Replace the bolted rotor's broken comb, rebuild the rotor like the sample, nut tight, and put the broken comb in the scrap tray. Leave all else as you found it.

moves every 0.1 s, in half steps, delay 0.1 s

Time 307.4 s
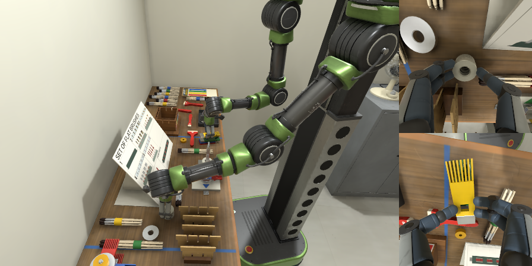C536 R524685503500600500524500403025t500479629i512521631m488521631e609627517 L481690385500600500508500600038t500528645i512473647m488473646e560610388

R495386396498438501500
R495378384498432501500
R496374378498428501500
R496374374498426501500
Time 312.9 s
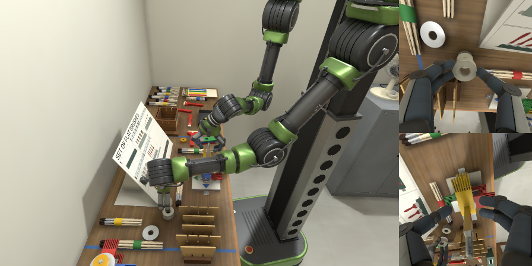C536 R521659442500600500598500481044t500469630i512530631m488530631e588628505 L479675385499600501498499600038t500528645i512473647m488473646e564613389

R511548662502586501500 L561382583501470498500
R510558665502588501500 L579390594501470498500
R511566668502590501500 L590398599501470498500
R510568664502588501500 L595406601501470498500
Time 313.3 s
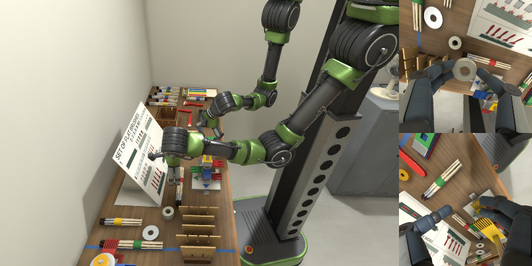C536 R522666468500600499577499437044t500469630i512530631m488530631e597628515 L488654398498600501481499598038t500528645i512473647m488473646e575620395

R511566660502586501500 L599416604501472496500
R510560645502578501500 L600430607501472496500
R509554626502568501500 L602446607499474496500
R507536583502544501500 L599472604501476498500
